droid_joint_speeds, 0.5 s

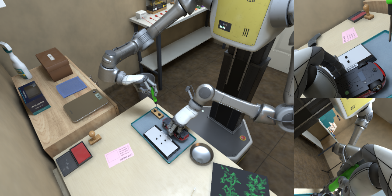R joints 40 35 -26 83 120 -101 -97, 547 -126 175, -16 56 -81, -69 52 50, 3, tips 21 58 125, 26 78 138, 6 78 139, -11 43 71. L joints 20 25 -62 112 -9 -77 76, 522 35 40, 10 -14 -99, -100 0 -10, 51, tips 13 -17 134, 26 -84 135, 7 -84 135, -11 -43 68. Torso joints 769. Base. Camera 919 392 777, -40 -59 -70, -77 63 -8

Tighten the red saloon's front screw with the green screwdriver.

[0.51, -0.11, -0.70, -0.42, 0.17, -0.33, -0.81, 1.00, 0.000, 0.000, 0.000, 0.000, 0.000, 0.000, 0.000, 0.000, 0.000, 0.000, 0.000, 0.000, 0.16, -0.12, -0.03, -0.06, 0.17, -0.38, -0.12, 0.65, 0.000, -0.002, -0.002, 0.000, 0.002, -0.001, 0.000, 0.003, -0.001, 0.000, -0.002, -0.008, 0.000, 0.000, 0.000, 0.000]
